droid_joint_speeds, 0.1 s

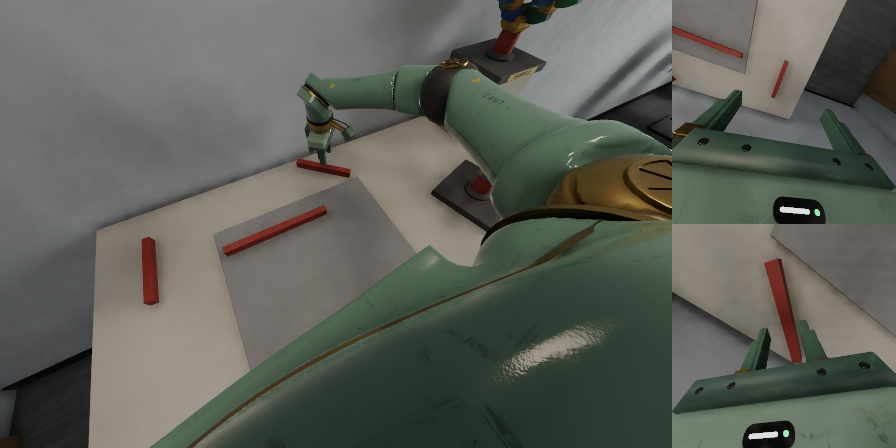R joints 83 37 -96 64 -128 86 148, 596 -326 77, 10 -13 -99, -62 77 -16, 40. L joints 140 41 -114 90 163 -120 85, 471 250 440, 0 0 -100, 0 100 0, 110. Torso joints 351. Base. Head -34 59. Camera 118 -38 572, 43 -29 -85, -57 -82 0

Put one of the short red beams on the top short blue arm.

[-0.02, -0.14, 0.00, -0.18, 0.01, -0.02, -0.06, 0.63, -0.01, 0.00, 0.00, -0.01, 0.00, 0.00, -0.01, 0.00, 0.000, 0.000, 0.000, 0.00, 0.00, 0.00]
